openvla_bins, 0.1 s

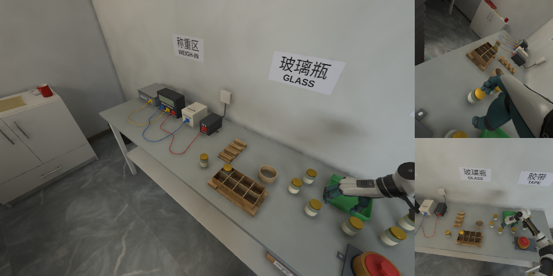R 469 235 597, 0 76 65, -86 -33 40, 61, tips 15 9 125, 24 85 126, 6 85 126, -10 40 66, -21 39 59. Base. Camera 705, -1 -76 -65

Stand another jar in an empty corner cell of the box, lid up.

128 128 128 128 128 128 163 128 128 128 128 128 128 128 128 128 128 128 128 128 128 128 121 118 130
